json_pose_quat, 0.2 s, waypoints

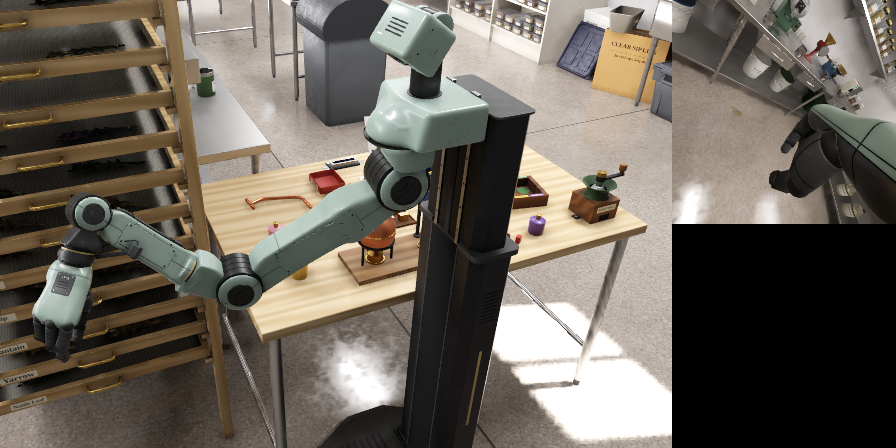R 774 6 283, 18 -12 -98, 50 87 -2, 20, tips 19 29 149, 20 84 150, 8 52 89, -14 49 80. Base. Camera 641 996 1133, -33 -77 -55, -92 39 1
{"arm": {"position": [0.774, 0.006, 0.283], "rotation": [0.102, 0.256, 0.960, -0.037], "gripper": 0.020, "thumb": [0.019, 0.029, 0.149], "index": [0.020, 0.084, 0.150], "middle": [0.008, 0.052, 0.089], "ring": [-0.014, 0.049, 0.080]}, "base": [0.000, 0.000, 0.000]}

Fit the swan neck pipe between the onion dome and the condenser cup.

{"arm": {"position": [0.774, 0.006, 0.263], "gripper": 0.019, "thumb": [0.019, 0.029, 0.148], "index": [0.020, 0.083, 0.150], "middle": [0.007, 0.052, 0.089]}}
